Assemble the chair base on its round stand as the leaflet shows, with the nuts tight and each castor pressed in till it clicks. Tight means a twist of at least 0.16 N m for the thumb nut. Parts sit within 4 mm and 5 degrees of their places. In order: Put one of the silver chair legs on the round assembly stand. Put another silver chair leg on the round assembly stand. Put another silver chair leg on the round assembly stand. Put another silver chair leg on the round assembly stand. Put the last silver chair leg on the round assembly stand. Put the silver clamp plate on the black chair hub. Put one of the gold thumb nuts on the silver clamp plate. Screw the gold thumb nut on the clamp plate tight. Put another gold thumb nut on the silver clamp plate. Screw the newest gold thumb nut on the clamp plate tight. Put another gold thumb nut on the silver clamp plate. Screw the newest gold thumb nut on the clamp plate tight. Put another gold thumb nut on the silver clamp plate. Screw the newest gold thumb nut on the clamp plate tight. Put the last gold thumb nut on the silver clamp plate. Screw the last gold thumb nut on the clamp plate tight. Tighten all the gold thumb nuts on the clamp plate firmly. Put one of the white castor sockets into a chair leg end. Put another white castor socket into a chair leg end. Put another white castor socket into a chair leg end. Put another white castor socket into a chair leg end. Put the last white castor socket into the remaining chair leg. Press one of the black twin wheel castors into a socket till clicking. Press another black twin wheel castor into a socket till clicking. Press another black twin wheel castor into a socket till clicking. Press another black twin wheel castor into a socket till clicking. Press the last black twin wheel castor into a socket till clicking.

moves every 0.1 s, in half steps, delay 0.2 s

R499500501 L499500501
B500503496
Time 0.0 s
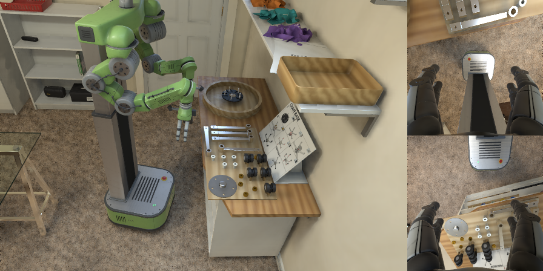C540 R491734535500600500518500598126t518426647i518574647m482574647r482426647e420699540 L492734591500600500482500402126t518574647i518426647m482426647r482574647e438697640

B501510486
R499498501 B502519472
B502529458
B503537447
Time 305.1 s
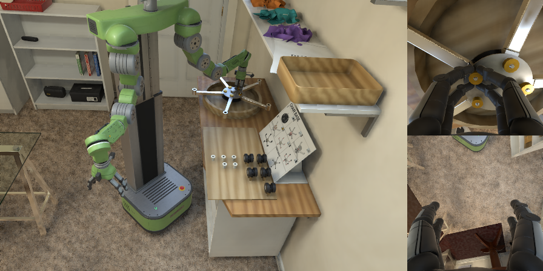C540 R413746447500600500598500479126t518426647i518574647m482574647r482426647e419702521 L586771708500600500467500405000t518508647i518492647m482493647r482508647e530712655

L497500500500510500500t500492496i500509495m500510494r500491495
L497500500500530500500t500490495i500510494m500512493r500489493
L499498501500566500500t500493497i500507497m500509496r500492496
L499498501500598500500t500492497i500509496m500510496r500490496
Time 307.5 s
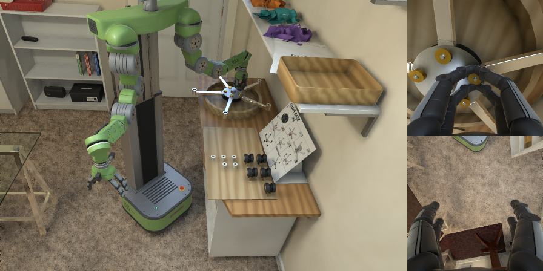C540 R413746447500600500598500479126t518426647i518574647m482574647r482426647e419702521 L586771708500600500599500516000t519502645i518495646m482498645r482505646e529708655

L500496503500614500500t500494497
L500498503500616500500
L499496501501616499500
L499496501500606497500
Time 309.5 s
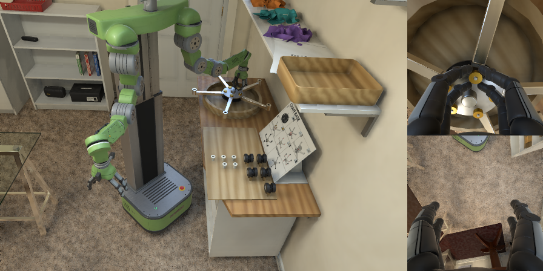C540 R413746447500600500598500479126t518426647i518574647m482574647r482426647e420702521 L586770708500600500589500455010t518513647i518487647m482487646r482513646e530707656

L497498500500390500500
L497498500500390500500
L497498500500390500500
L499500499500388500500
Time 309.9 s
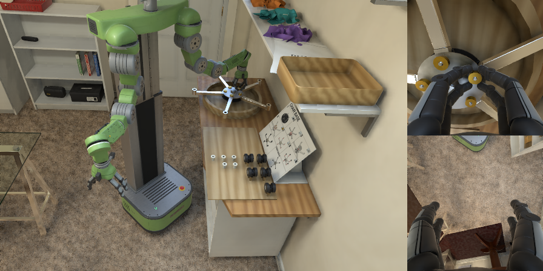C540 R413746447500600500598500479126t518426647i518574647m482574647r482426647e420702521 L586770708500600500593500536008t518512647i518488647m482487646r482512646e529708656

L500500500500388500500
L499498499500390500500
L497496500500390500500
L497500500500390500500
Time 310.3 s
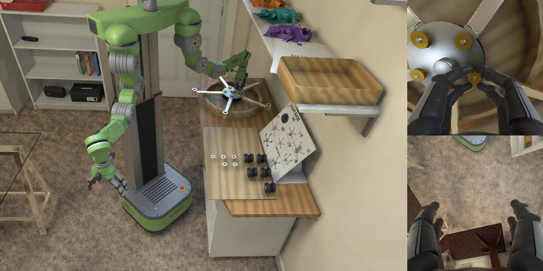C540 R413746447500600500598500479126t518426647i518574647m482574647r482426647e419702521 L586770708500600500535500594008t518512647i518488647m482487646r482512646e529709655

L499498501500388500500
L497498500500388500500
L497498500500390500500
L499500499499390499500
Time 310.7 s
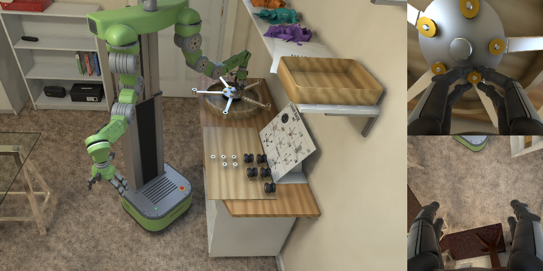C540 R413746447500600500598500479126t518426647i518574647m482574647r482426647e419702521 L586770708500600500453500588008t518512647i518488647m482487646r482512646e530710655

L499498499499388499500
L497498500500388500500
L499498501500390500500
L499498501500390500500
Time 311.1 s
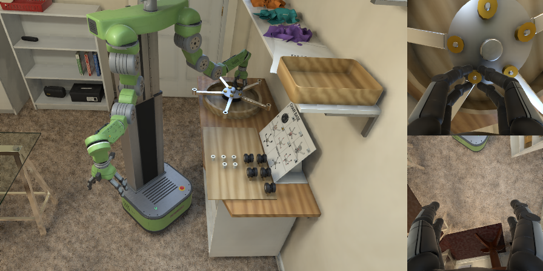C540 R413746447500600500598500479126t518426647i518574647m482574647r482426647e419702521 L586770708500600500403500524008t518512647i518488647m482487646r482512646e529711655

L497498500500388500500
L499500499500388500500
L499498499500398500500
L497498500500436500500
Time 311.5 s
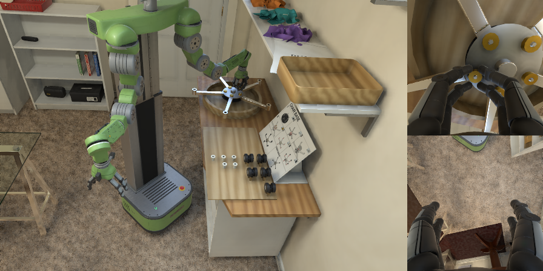C540 R413746447500600500598500479126t518426647i518574647m482574647r482426647e419702521 L586770708500600500417500444008t518512647i518488647m482487646r482512646e530711656

hold
L499498501501496499500
hold
hold
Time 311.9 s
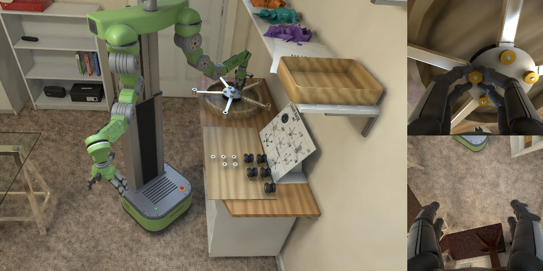C540 R413746447500600500598500479126t518426647i518574647m482574647r482426647e419702521 L586770708500600500445500416008t518512647i518488647m482487646r482512646e530712656

L499502499500494500500t500496500i500503500m500502500r500498500
L499506499500486500500t500494500i500505500m500504500r500496500
L497504500500484500500i500505500m500504500r500496500
L497500500500488500500t500495500i500506500m500505500r500496500
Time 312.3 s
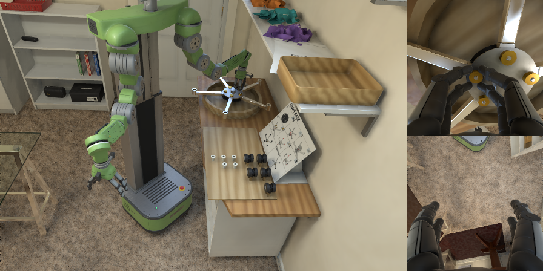C540 R413746447500600500598500479126t518426647i518574647m482574647r482426647e419702521 L586771708500600500448500414005t519510647i518489647m482488646r482511646e530712655

L497500500500490500500m500505500r500495500
Lt500498499i500502499m500502500r500498500
L497500500500510500500t500491496i500512495m500510496r500490496
L499500501500530500500t500484492i500522489m500519490r500480490
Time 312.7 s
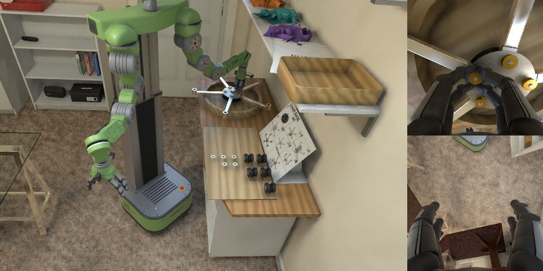C540 R413746447500600500598500479126t518426647i518574647m482574647r482426647e419702521 L586771708500600500456500410000t519507648i518493648m482493647r482507647e530712655

L499500501500564500500t500480489i500528484m500526485r500474485
L497500500500596500500t500483491i500524487m500521488r500478488
L497498500500610500500t499484491i500524486m500522487r500476486
L497498500500610500500i500525484m500523486r500475485
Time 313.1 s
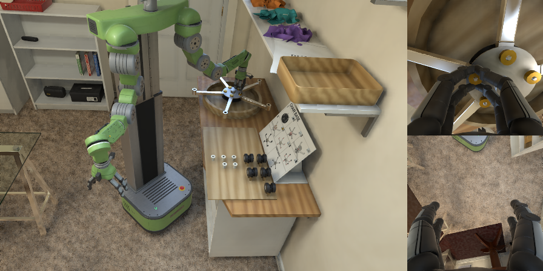C540 R413746447500600500598500479126t518426647i518574647m482574647r482426647e419702521 L586771708500600500428500431000t519503646i518496646m482496646r482506646e530712655

L496498501500610500500t499483490i500526484
L497498503500612500500t499484491
L499498501500612500500
L499498501500612500500
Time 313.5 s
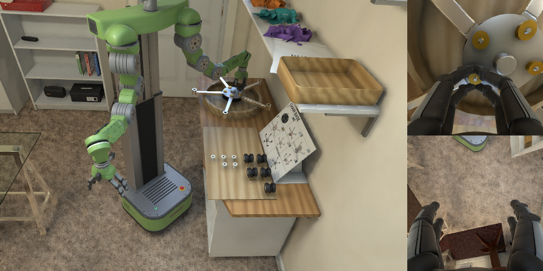C540 R413746447500600500598500479126t518426647i518574647m482574647r482426647e419702521 L586771708500600500400500507000t519502645i518495647m482496646r482506646e529711655

L497498503500612500500
L497498503500612500500
L499498501501612499500
L499498501501612499500
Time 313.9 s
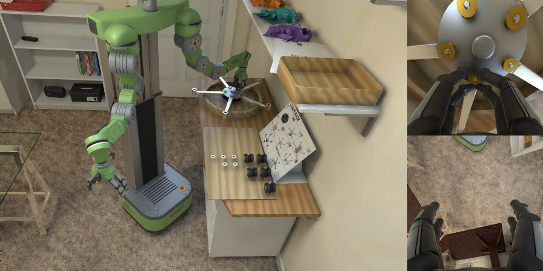C540 R413746447500600500598500479126t518426647i518574647m482574647r482426647e419702521 L586771708500600500439500579000t519501645i518495647m482498645r482504645e530710656

L499498501500612500500
L499498501500612500500
L497498500500612500500m500520488
L497500500501612499500
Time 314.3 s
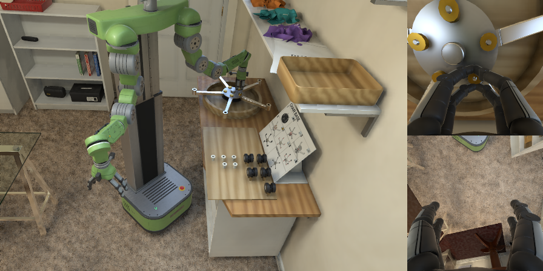C540 R413746447500600500598500479126t518426647i518574647m482574647r482426647e419702521 L586771708500600500529500596000t519501645i518494647m482498644r482505646e530709656

L499500501501610499500
L497500503500612500500
L497500503500612500500t500488493i500527485m500518490r500477487
L497500503499612499500i500528484m500518489r500476486
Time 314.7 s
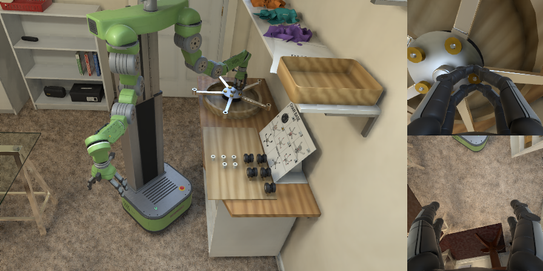C540 R413746447500600500598500479126t518426647i518574647m482574647r482426647e419702521 L586771708500600500586500552000t519499644i518492648m482499644r482506646e530708655

L499500501499612499500t499487493i500529483m500520489r500474485
L499502501500612500500m500520488
L499502501501612499500i500530482r500473484
L497502503499612499500
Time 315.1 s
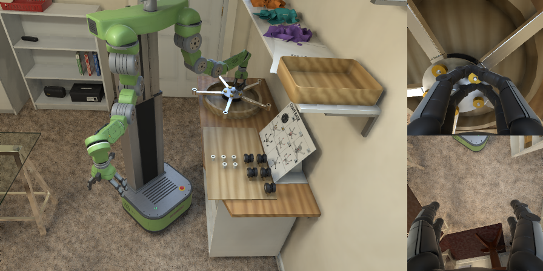C540 R413746447500600500598500479126t518426647i518574647m482574647r482426647e419702521 L586771708500600500595500470000t519499644i518491648m482498644r482508647e530706655

L499502501499612499500
L499502501500604500500m500519489e500498500
L499502501500564500500t499489494i500531483m500517490r500473485
L500502500499524501500t499491494i500531483m500516491r500473485
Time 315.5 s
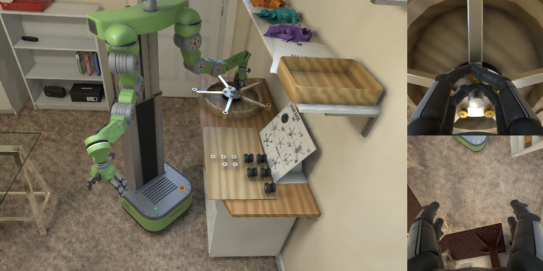C540 R413746447500600500598500479126t518426647i518574647m482574647r482426647e420702521 L586771708500600500542500409000t520497644i518489649m482500643r482509647e529705655

L500502497i500530484m500515492r500477487
Lr500476486
Lt499490494i500532482m500517490r500473485
L500496497t499498498i500522488m500508495r500483491
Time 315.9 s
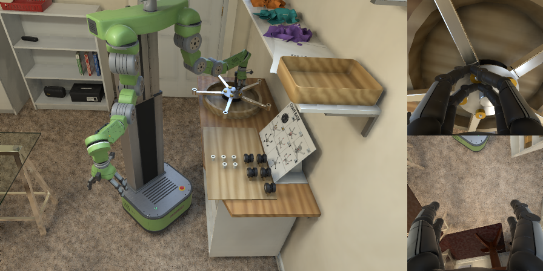C540 R413746447500600500598500479126t518426647i518574647m482574647r482426647e420702521 L586771709500600500524500403000t519497643i518489649m482501643r482507647e530705656

L500488497499498499500t499514502i500502495m500490501r500502497
L497474497499490499500t499525504i500488498m500477504r500516500
L496466499500478500500t499524503i500485499m500476503r500517500
L492478500500450500500m500483502
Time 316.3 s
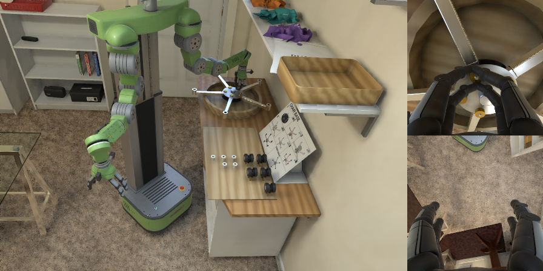C540 R413746447500600500598500479126t518426647i518574647m482574647r482426647e419702521 L586768708500600500526500404003t519510645i518490645m482493644r482510645e529704656

L489490503500422500500
L486498506500408500500
L485500507500402500500
L486500506500400500500
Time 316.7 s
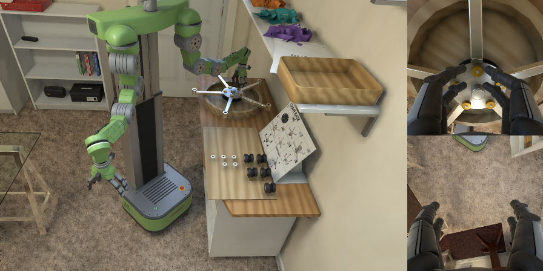C540 R413746447500600500598500479126t518426647i518574647m482574647r482426647e419702521 L584765709500600500571500429033t518524646i518476647m482476646r482524646e528705655

L484498504500400500500
L484496504500402500500
L484500504500402500500
L486500506500400500500
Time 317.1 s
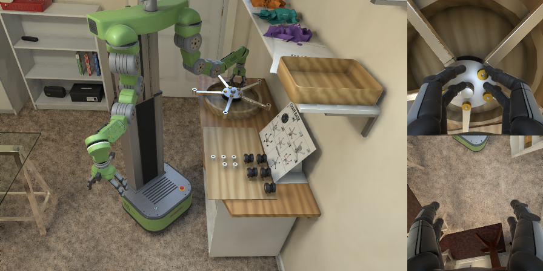C540 R413746447500600500598500479126t518426647i518574647m482574647r482426647e420702521 L581765710500600500600500497033t518525646i518475647m482476646r482524646e526708655

L486498506499400501500
L486498506500400500500
L484500504500402500500
L484498504500402500500
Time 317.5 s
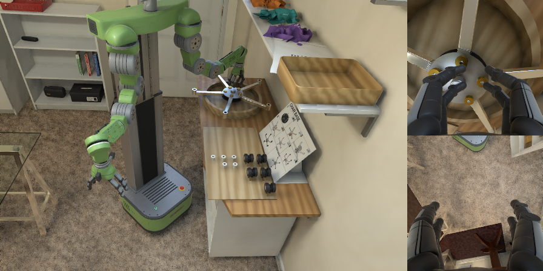C540 R413746447500600500598500479126t518426647i518574647m482574647r482426647e419702521 L578766711500600500568500573033t518525646i518475647m482476646r482524646e525710655

L486498506500400500500
L486498506500400500500
L486498506500402500500
L486498506500402500500
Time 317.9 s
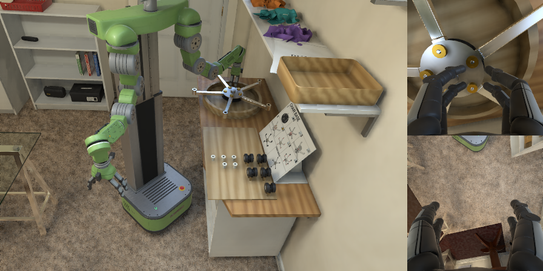C540 R413746447500600500598500479126t518426647i518574647m482574647r482426647e419702521 L575766712500600500509500600033t518525646i518475647m482476646r482524646e524712656

L484500504500400500500
L484500504500400500500
L486500503499400499500
L487498504499400499500
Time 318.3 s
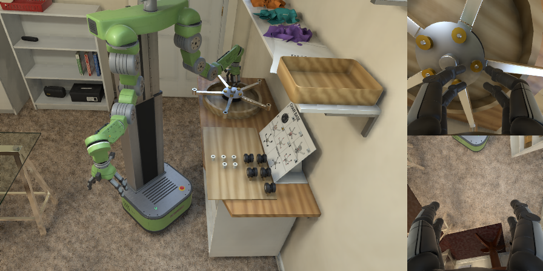C540 R413746447500600500598500479126t518426647i518574647m482574647r482426647e419702521 L572766714500600501439499579033t518525646i518475647m482476646r482524646e522713656

L486498506500402500500
L485498507500402500500
L484500504500402500500
L486498506500402500500
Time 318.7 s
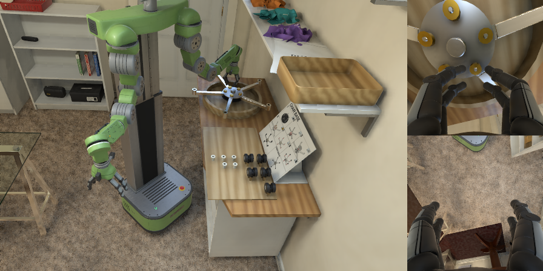C540 R413746447500600500598500479126t518426647i518574647m482574647r482426647e419702521 L570766715500600500401500516033t518525646i518475647m482476646r482524646e521715656

L487498504500408500500
L492498503500428500500
L493500501499450499500
L494500500499474499500
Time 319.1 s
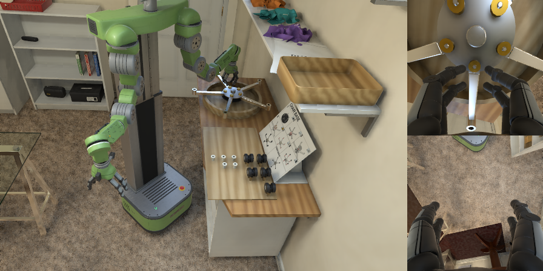C540 R413746447500600500598500479126t518426647i518574647m482574647r482426647e419702521 L567766716500600500415500448033t518525646i518475647m482476646r482524646e520716656

hold
L497498500
hold
hold
hold
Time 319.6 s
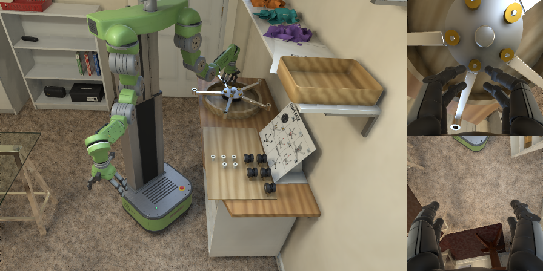C540 R413746447500600500598500479126t518426647i518574647m482574647r482426647e419702521 L567766716500600500419500442033t518525646i518475647m482476646r482524646e520716656

L501502501501512501500
L503506503501524501500
L503510503500528500500
L503514503500524500500
L499520501500516500500
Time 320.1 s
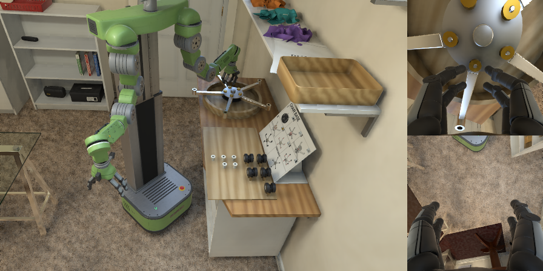C540 R413746447500600500598500479126t518426647i518574647m482574647r482426647e419702521 L567767716500600500412500452033t518525646i518475647m482476646r482524646e520715657

L497524500
L497516500
hold
L499500499
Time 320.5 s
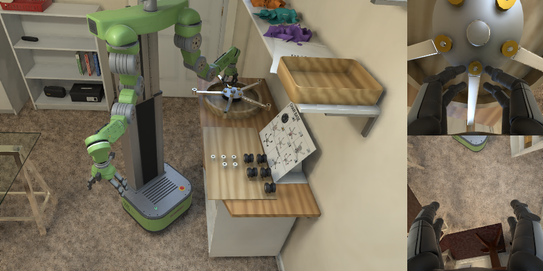C540 R413746447500600500598500479126t518426647i518574647m482574647r482426647e419702521 L568771717499600500408499461033t518525646i518475647m482476646r482524646e520716657

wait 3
Lt500495500i500505500m500505500r500495500
Lt500490500i500511500m500510500r500489500
Lt500489500i500512500m500511500r500488500
Lt500498499i500504499m500504499r500496499
